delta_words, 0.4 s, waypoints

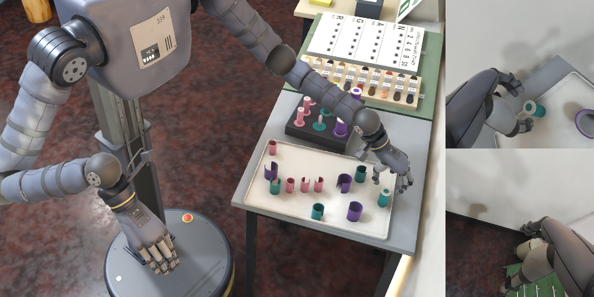R -174 952 617, 0 100 0, 74 0 -67, 96, tips 15 -12 123, 21 106 124, 4 106 125, -13 107 122, -28 104 102. L 449 1138 940, 0 100 0, -89 0 45, 49, tips 15 -14 124, 24 -79 125, 6 -78 126, -10 -40 66, -21 -39 60. Base. Camera 1234, -2 72 69, 100 3 0

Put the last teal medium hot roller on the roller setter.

R right 0 L down 33 close 17t500491501i500509500m500511500r500500500l500500500 B500500500
